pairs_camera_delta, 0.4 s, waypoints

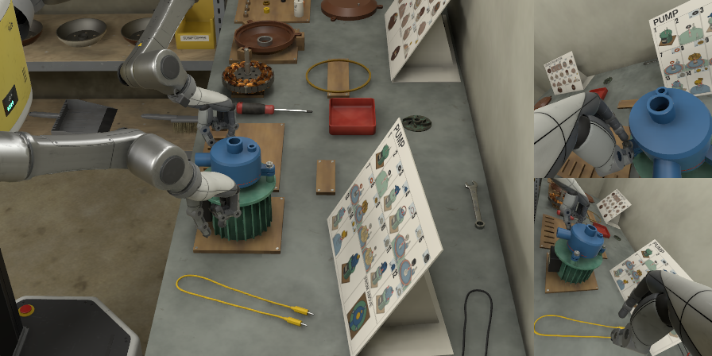R -97 87 1616, 4 80 59, 75 -42 51, 9, tips 16 32 134, 17 69 136, 7 47 81, -11 44 71. L -100 -76 1925, 10 86 49, -85 33 -41, 4, tips 16 -37 133, 17 -66 134, 7 -47 72, -11 -44 64. Base. Camera 1246, -4 -81 -59

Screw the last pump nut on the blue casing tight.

R: position x=+0 y=+0 z=+0 grip=-1 thumb thumb_x=+0 thumb_y=+0 thumb_z=+0 index index_x=+0 index_y=+0 index_z=+0 middle middle_x=+0 middle_y=+0 middle_z=+0 ring ring_x=+0 ring_y=+0 ring_z=-1 | L: position x=+0 y=+1 z=+0 rotation rx=-0.3 ry=-18.4 rz=-13.5 grip=-4 thumb thumb_x=+4 thumb_y=-33 thumb_z=-15 index index_x=+6 index_y=+30 index_z=-14 middle middle_x=-1 middle_y=+1 middle_z=+2 ring ring_x=+0 ring_y=+0 ring_z=+3 | base forward=+0 left=+0 turn_left=+0.0
